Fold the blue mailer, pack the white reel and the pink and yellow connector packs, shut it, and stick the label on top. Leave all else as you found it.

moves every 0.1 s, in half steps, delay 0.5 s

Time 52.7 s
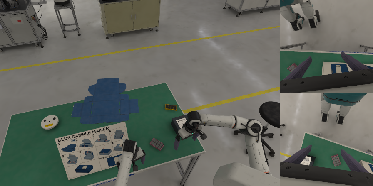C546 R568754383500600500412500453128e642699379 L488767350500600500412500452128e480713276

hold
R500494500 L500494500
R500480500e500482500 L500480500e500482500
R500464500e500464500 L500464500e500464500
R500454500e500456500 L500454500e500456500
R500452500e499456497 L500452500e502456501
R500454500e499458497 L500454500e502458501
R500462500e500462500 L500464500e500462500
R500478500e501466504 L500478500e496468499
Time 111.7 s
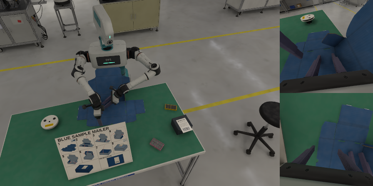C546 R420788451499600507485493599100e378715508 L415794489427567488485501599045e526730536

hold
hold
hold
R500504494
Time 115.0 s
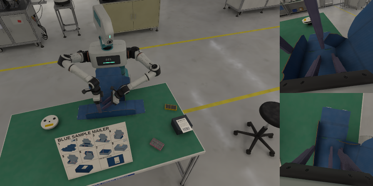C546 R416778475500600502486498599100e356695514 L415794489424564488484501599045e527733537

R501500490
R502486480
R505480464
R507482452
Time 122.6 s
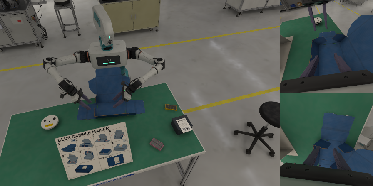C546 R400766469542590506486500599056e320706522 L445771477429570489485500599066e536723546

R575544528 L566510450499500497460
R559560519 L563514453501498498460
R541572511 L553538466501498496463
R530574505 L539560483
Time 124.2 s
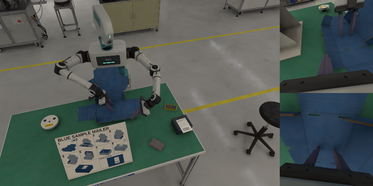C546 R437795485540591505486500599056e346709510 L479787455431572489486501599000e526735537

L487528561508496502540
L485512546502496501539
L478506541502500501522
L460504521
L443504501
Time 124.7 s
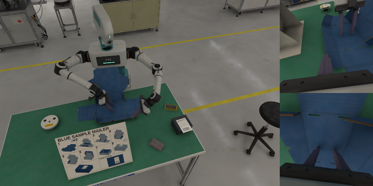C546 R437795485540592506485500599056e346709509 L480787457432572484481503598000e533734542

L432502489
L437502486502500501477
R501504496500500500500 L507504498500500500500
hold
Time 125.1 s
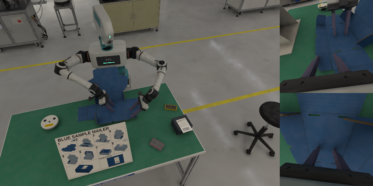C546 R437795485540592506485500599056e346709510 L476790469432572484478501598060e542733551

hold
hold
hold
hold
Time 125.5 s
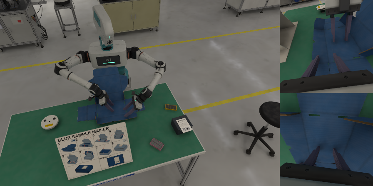C546 R437795485540592506485500599056e346709510 L463790469432572485479500598060e538733547

L501490503500500500470
L499476508
L498460512
L498450514
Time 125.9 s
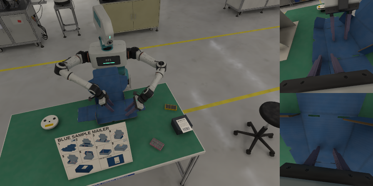C546 R438795485540591506485500599056e346709510 L467791469432572484478501598037e540733549

L508440509
L517436505
L520442502502500501500
L519454500e501476504
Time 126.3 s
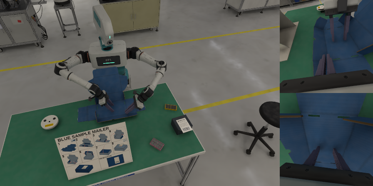C546 R438795485540591506485500599056e346709510 L467788470432572484478501598004e541732550

L513476500
L504492499
hold
hold
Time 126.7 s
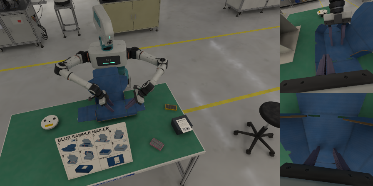C546 R438795485540591506485500599056e346709510 L468775472432572484478501598004e542727553

R499512502502500501472 L498502499500500500540
R499518502 L499504497500500500540
R499526502 L492512485500500500540
R499532502499500502510 L486522472500498500540
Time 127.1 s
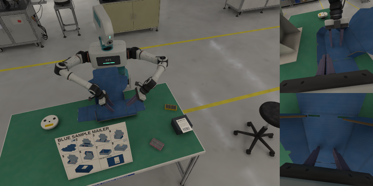C546 R438795485540591506485500599056e346709510 L471769472432572485478500598004e543724553

R497534501499500502506 L477530459500498500527
L473536452502496501500
L475534454
R499534497501500503500 L482526465
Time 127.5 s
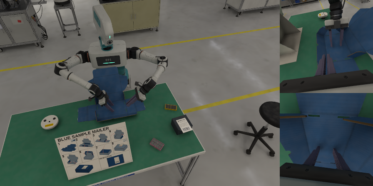C546 R438795485540591506485500599056e346709509 L471769472432572484478501598018e542724553

L490514480
hold
hold
hold
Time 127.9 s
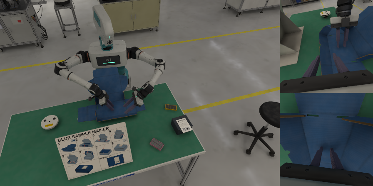C546 R438795484541591505485502599043e346709510 L465775464432572484477500597056e537726546

hold
hold
hold
hold
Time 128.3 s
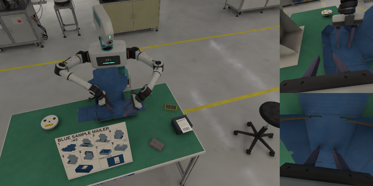C546 R438795483541591505486501599054e346710509 L463778460432572484476500597056e533728542

L503500497
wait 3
L496516499
L490530497
L487542496
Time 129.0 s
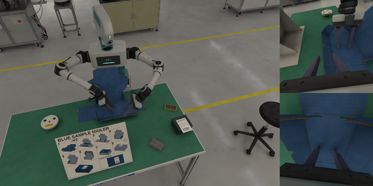C546 R438795483541591505486501599054e346710509 L464778460432572483476500597056e533728543

L487548496
L489546501
L490534505
L493512515
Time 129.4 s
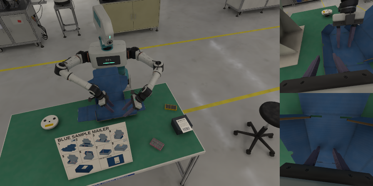C546 R438795483541591505486501599054e346710509 L463780460432572483476500597056e533729542

L496490520
L495478523
L493480527
L492484531
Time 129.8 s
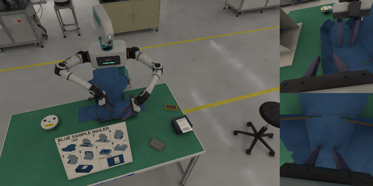C546 R438795483541591505486501599054e346710509 L460789460432572483476500597056e532733541

Re506510496 L493490529500500500484e515482518
L498508514
L500526500502500501460
L502534494503500499465
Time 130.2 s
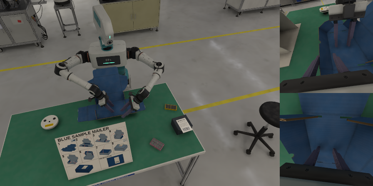C546 R438795483541591505486501599054e346710509 L459786465433572483476500597056e535732544

L502526494
R495534515 L499516496
hold
hold
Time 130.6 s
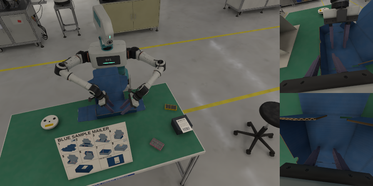C546 R438795483541591505486501599054e346710509 L458786469433572482476501597038e538729547

L501502498499500502486
hold
L502502494500500500500
hold
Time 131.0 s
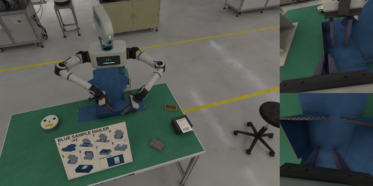C546 R438795483541591505486501599054e346710509 L458790469433572483476500597014e537732546

hold
hold
hold
hold
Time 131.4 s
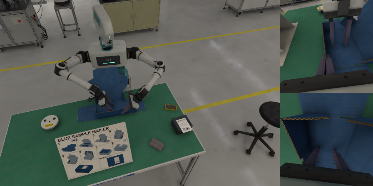C546 R438795483541591505486501599054e346710509 L458790469433572483476500597003e537732546

R495512515
R495488515503498503496
R489452507502496501500
R482416492499496497482
R469406486500492494500
R458410480502490492482 L500500500
R441424473502490492500 L499484502
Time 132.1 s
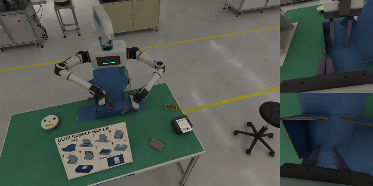C546 R437795484540591506485500599056e346710509 L458790469432572484476499597003e537732546

R431440467502492494491 L499468504
R418468461 L498460506
R409490456500498500492 L498464506
R406502453 L499478502
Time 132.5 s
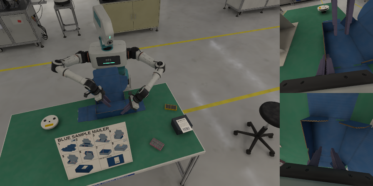C546 R432778483543590508481500598028e340705513 L458790468433572484476500597003e537732546

R406504453500500500491
R407508456
R406514459e479512508
R404524465
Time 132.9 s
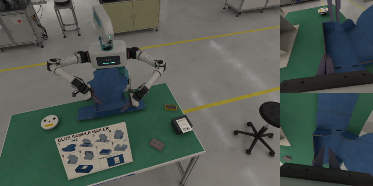C546 R416767475545588511476500597009e330705516 L458783469433572483476500597003e538729547

R405532469
R406540472
R411546476
R426558481
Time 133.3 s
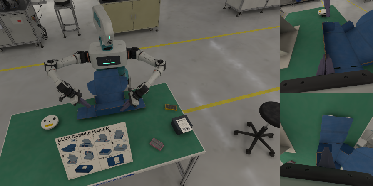C546 R395768465546588511476500597000e322710519 L458781470433572484476500597003e538728547

R445570487
R471578493
R494576498
R523550505
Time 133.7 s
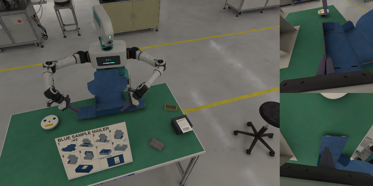C546 R374775458546588511476500597000e317714521 L458781470433572484476500597003e538728547

R547514511 L500502500
R547474511 L501512498
R539446508e506470500 L499522497
R541434509e508464501 L494526498
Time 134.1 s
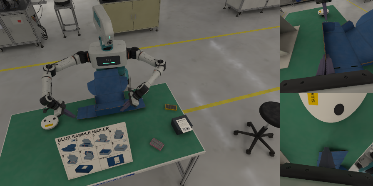C546 R364790456546588512476500597000e315722521 L458781470433572484476500597003e538728547

R547432511e514464496 L495528496
R553434513 L497528495
R556440516 L499526496
R560446515 L501516496
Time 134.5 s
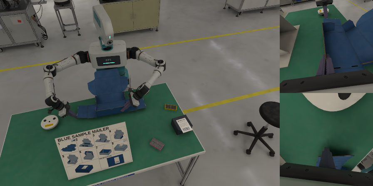C546 R372791458545589511476500597000e316723520 L459783469433572484476500597003e538729547

R555460513
R506490502
R452512487501500498512
R442492484
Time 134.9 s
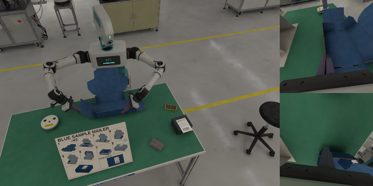C546 R382777460545589511476500597000e318715520 L458789469432572484477499597003e537731546

R469460486501500496525
R528460490502498494500
R578480493503498490536 L500502500
R601496494504500489500
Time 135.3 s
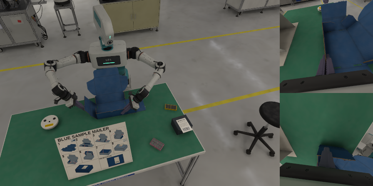C546 R387771462545589511476500597000e321711519 L458790468432572484476500597003e537732546

R600502496504502489505
R598512502502502492500
R593520505500500494500
R587526509
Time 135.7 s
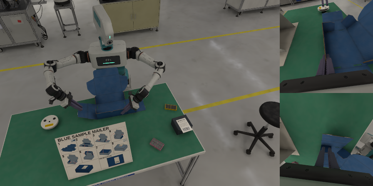C546 R387765459548587512475500597025e321711519 L458790468433572483476500597003e537732546

R580532511e538502485
R568528511
R552522508
R528514505
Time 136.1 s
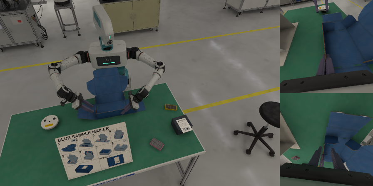C546 R409767459554583514476499597040e331713513 L458790468433572484476500597003e537732546

R508504501
hold
hold
hold
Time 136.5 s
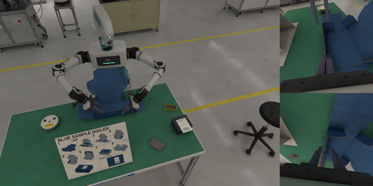C546 R425772461555582514476500597040e339714510 L458790468433572484476500597003e537732546

hold
R500496500
hold
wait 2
R510516503500500500497
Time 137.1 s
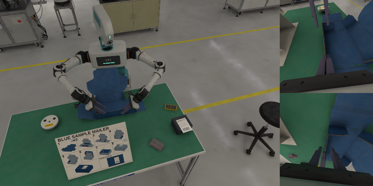C546 R427774461555582514476500597040e341714509 L458790468433572484476500597003e537732546

R522534505500500500495
R534550505
R539556504
R537554503500500500489
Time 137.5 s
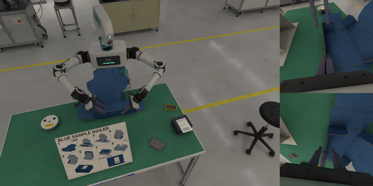C546 R427773461555582514476500597040e341714509 L458790468433572484476500597003e537732546

R532548504500500500479
R523536505
R516524503
R508512502
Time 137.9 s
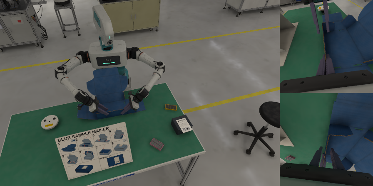C546 R433781462555582514476500597035e344717508 L458790468433572484476500597003e537732546

hold
R500500500
R500500500501500498486
hold
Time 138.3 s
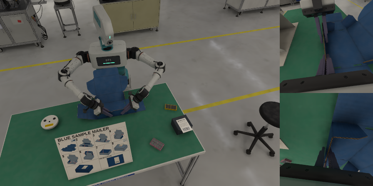C546 R439790463555582514475499597014e349722506 L458790468433572484476500597003e537732546

hold
hold
hold
hold
hold
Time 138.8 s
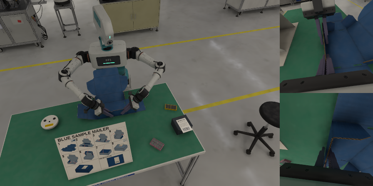C546 R439791464556582514476500597014e349723506 L458790468433572484476500597003e537732546

hold
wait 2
L500502500498500499523
hold
hold
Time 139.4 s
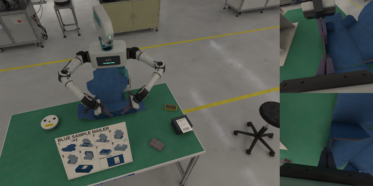C546 R439791464556582514476500597002e349723506 L458790468433572483476500597003e537732546

L500502500500500500500
hold
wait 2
R500504500
R500508500
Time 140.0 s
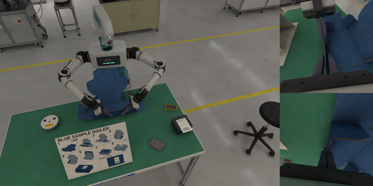C546 R439791464556582515476499597002e349723506 L458790468433572483476500597025e537732546

hold
L502498501
L514486502
L530468505
L544452508
L554444509
L561450501
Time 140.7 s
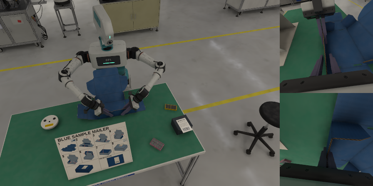C546 R439791464556582515476499597002e349723506 L458790468433572483476500597026e537732546

L565462487
L564490476e497494497
L558516470
L541542477
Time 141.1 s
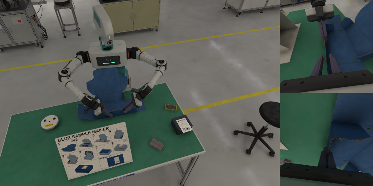C546 R439791464556582515476499597002e349723506 L466782470433572483476500597026e540730550

L523558488
L509556497
L502542501
L502522501
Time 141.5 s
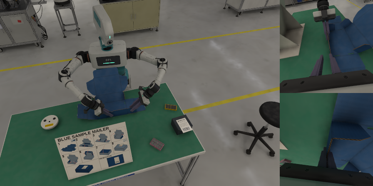C546 R439791464556582515476499597002e349723506 L480776467433572483476500597026e542728552

hold
hold
hold
L498502506500500500526
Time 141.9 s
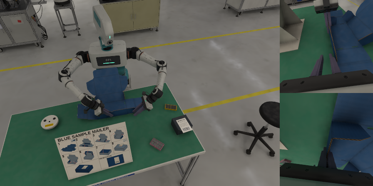C546 R439791464556582515476499597002e349723506 L484787465432572483476500597026e541732550

L496502511500500500535
L490504518
L484502524500500500536
L478502529
L474502529
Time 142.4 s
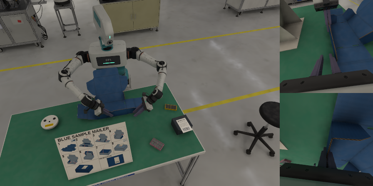C546 R439791464556582515476499597002e349723506 L484789465433572483476500597026e541734550

L467502525
L460500519
L452500506
L445500495e485492476
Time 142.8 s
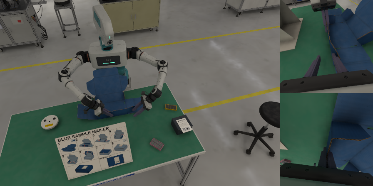C546 R439791464556582515475499597002e349723506 L482789469433572483476500597060e543734553

L443500488e479492472
L446500485500500500476e479496474
R501508498 L469502486e485498482
L492500487500498500460
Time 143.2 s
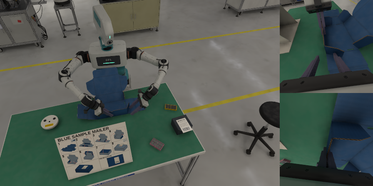C546 R439791464556582515475499597002e349723506 L475790474433572483475501597061e545733556

L502500488499498502460
L504500489500500500468
L505500491500500500500
hold
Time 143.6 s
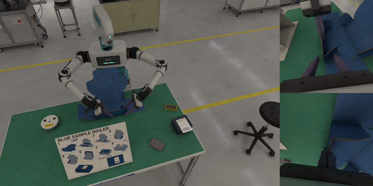C546 R439791464556582515475499597002e349723506 L463790472433572483476500597062e541732550

hold
L500502500500500500486
hold
hold
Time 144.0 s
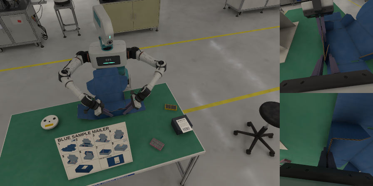C546 R439791464556582515475499597002e349723506 L462790470433572483476500597022e539732549

hold
hold
hold
L501502498498496499520
